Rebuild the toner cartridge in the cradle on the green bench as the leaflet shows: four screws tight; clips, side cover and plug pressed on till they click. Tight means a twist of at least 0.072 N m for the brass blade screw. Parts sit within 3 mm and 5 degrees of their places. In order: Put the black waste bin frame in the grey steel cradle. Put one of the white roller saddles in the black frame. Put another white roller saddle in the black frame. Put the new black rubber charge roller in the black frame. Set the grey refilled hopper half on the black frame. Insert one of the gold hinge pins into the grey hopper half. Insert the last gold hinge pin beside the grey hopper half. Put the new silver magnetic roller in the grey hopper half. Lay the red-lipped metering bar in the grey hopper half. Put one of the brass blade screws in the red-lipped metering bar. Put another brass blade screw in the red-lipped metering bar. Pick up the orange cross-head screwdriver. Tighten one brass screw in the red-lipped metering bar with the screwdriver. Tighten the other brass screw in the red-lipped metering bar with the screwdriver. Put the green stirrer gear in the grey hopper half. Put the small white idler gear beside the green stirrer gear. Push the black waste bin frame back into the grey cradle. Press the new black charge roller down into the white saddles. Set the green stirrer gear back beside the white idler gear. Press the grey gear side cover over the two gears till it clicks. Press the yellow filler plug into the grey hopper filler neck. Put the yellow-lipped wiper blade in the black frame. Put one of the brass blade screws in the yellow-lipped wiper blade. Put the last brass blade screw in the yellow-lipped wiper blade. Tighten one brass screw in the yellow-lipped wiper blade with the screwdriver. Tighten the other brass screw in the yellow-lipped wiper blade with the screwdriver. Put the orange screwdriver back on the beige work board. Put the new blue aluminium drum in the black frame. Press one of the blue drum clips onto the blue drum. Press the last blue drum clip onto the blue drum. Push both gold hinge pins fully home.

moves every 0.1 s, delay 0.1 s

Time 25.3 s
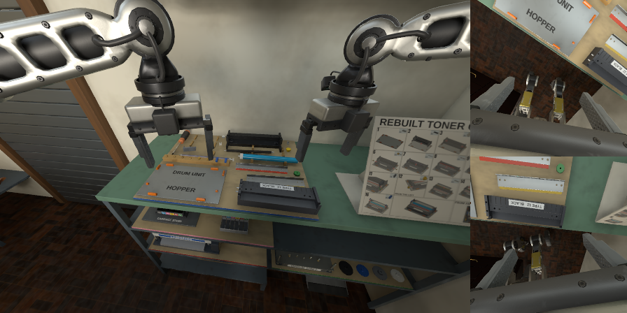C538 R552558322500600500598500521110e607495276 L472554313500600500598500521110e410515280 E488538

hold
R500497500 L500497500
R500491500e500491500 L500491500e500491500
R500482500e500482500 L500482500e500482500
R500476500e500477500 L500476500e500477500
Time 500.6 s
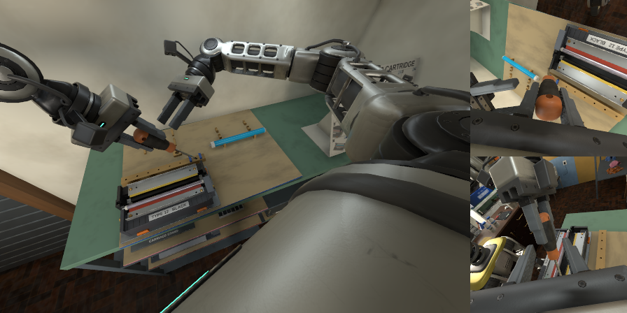C552 R459562322450542425425522562046e555538338 L454568313543584532433554449033e394508234 E462551

L495498496486467482500
L495498496485468482500
L496498496484468481500
L496498496484469481500
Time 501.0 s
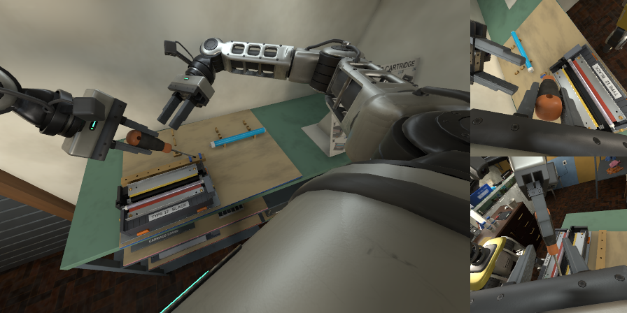C552 R459562322450542425425522562046e555538338 L452567311549579537481551416033e391506229 E462551

L496498496484469481500
L496498495483470480500
L496499495482471479500
L495498497483473481500
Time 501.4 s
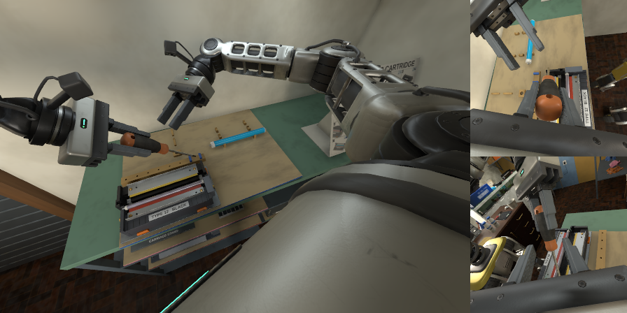C552 R459562322450542425425522562046e555538338 L450566309554574541534525409033e390505225 E462551

L496498497485477483500
L498498497489483487500
L499499498493488492500
L499500499497494496500
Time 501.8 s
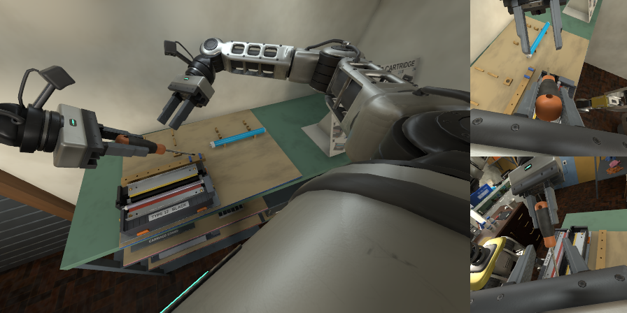C552 R459562322450542425425522562046e555538338 L449566308557570544560501420033e389504222 E462551

hold
hold
hold
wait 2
R500500499
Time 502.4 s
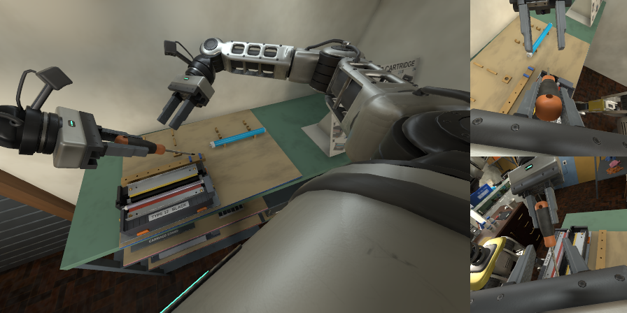C552 R459562322450542425425522562046e555538338 L449566308557570544561500421033e389504222 E462551

hold
hold
hold
R495505492
R490510484
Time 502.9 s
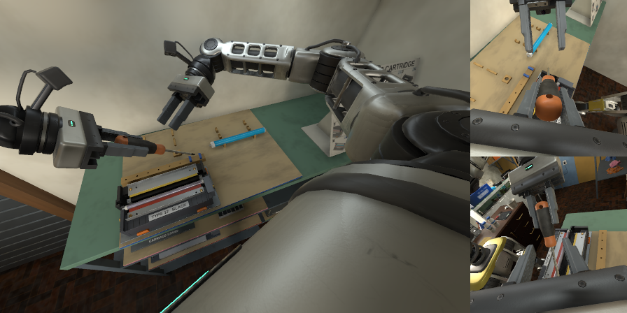C552 R459562321450542425425522562046e554539338 L449566308557570544561500421033e389504222 E462551

R487513479
R486512479
R488511481
R490509485
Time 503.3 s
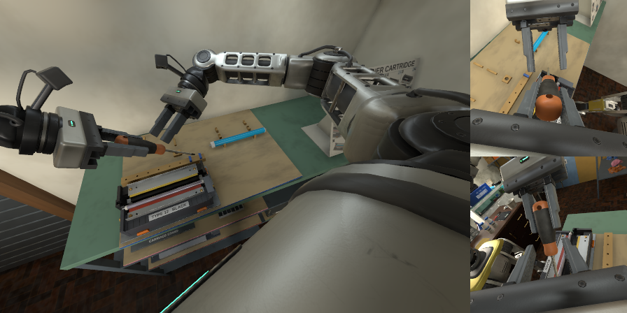C552 R453567312450542424425522562046e551542338 L449566308557570544561500421033e389504222 E462551

R494505491
hold
hold
R501500501500500500460
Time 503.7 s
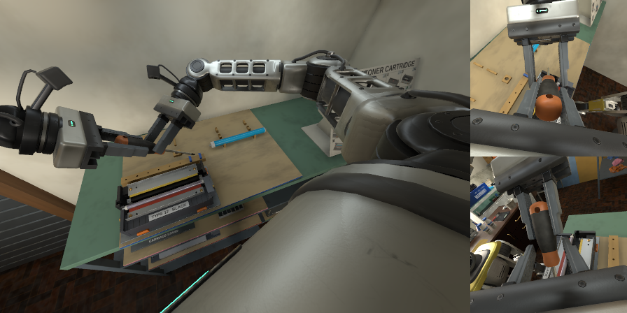C552 R451569309450542424425522562046e550543338 L449566308557570544561500421033e389504222 E462551

R500500501500500500460
R500500500500500500462e499496501
hold
hold
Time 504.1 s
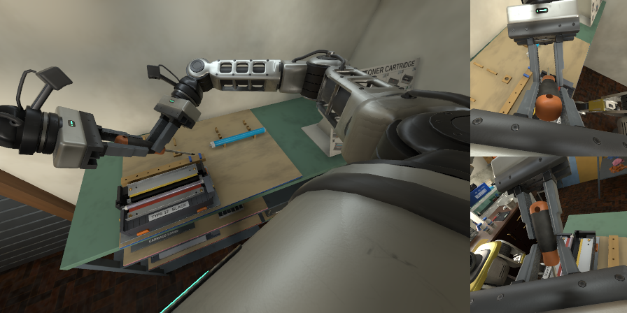C552 R451569309450542424425522562029e550541338 L449566308557569544561500421033e389504222 E462551

hold
L500500501500500500515
hold
L500500500
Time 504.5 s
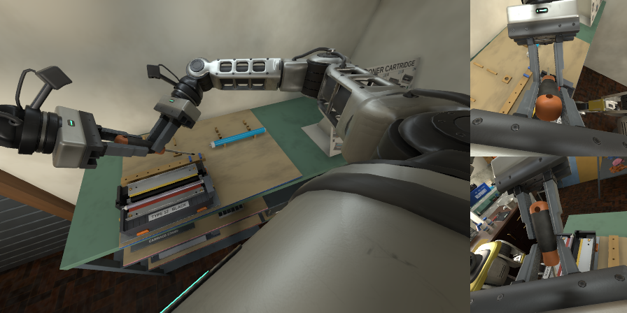C552 R451569309450542424425522562029e550541338 L449566308557570544561500421048e389504222 E462551

hold
L497497498
L493492495
L489486491
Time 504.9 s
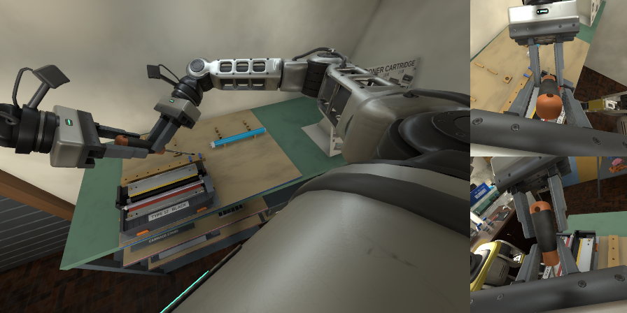C552 R451569309450542424425522562029e550541338 L448564307557570544561500421048e389504220 E462551

L485482487
L483479486
L482478486
L484481487
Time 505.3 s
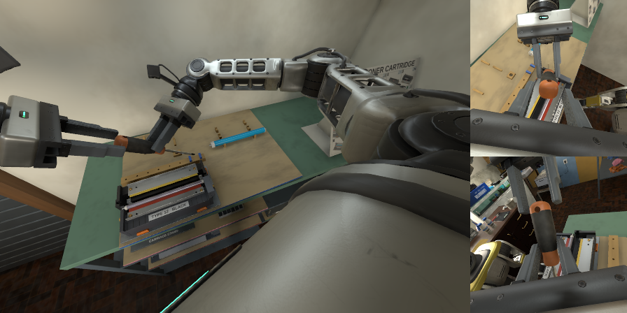C552 R451569309450542424425522562029e550541338 L441555302557569544561500421048e387502210 E462551

L488485490
L493491494
L497496498
hold
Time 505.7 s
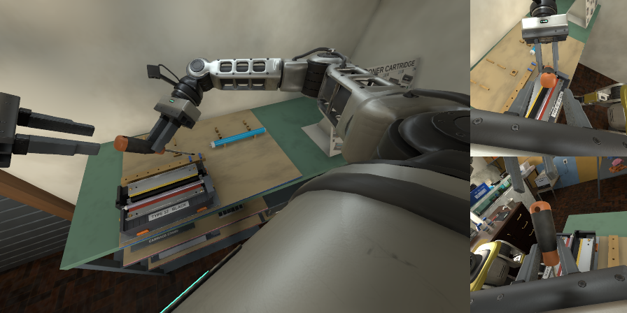C552 R451569309450542424425522562029e550541338 L437551298557570544561500421048e386502206 E462551

hold
hold
L495504493
L489507484
L482511472499500500500
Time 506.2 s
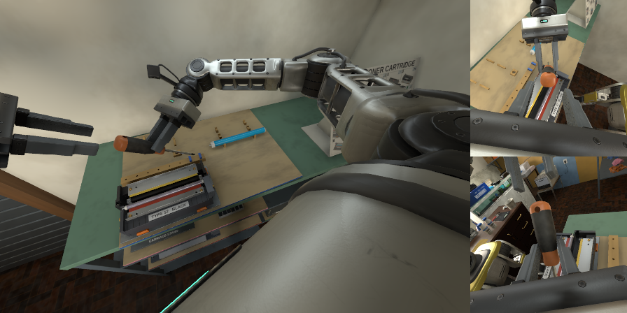C552 R451569309450542424425522562029e550541338 L436552296557570544561500421048e385503202 E462551

L478514463
L474517456
L471518453500500501500e501521448
L471519452e505527448
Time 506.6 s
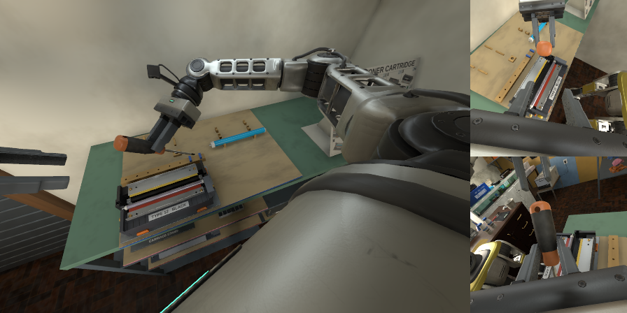C552 R451569309450542424425522562029e550541338 L426558280557570544561500421048e384512183 E462551

L472519452e509533451
L473518455
L475516461
L482512471498500501500
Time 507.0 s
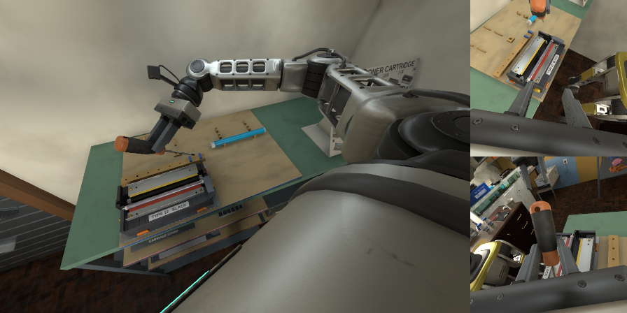C552 R451569309450542424425522562029e550541338 L414566261556570544561501421048e389525163 E462551

L488508481
L494504491
hold
hold
